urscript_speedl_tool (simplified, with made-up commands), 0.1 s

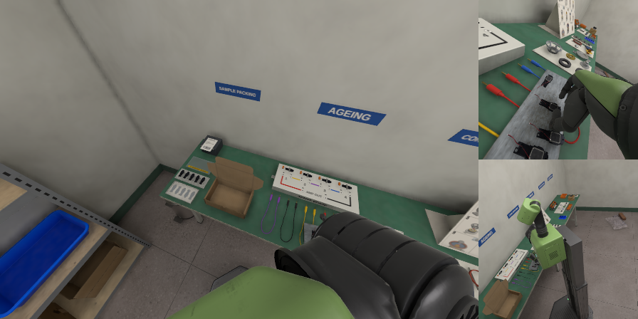R 444 830 177, 7 98 17, 97 -3 -24, 15, tips 17 26 107, 17 68 108, 7 44 74, -10 40 66. Base. Camera 857, 0 77 64, 100 0 0

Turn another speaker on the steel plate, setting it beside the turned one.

speedl(in_tool([0.009, 0.005, 0.064, -0.03, -0.13, -0.01]), a=5)
rq_move(214)
set_thumb([0.000, 0.000, 0.000])
set_index([0.000, 0.000, 0.000])
set_middle([0.000, 0.000, 0.000])
set_ring([0.000, 0.000, 0.000])
set_base([0.000, 0.000, 0.00])
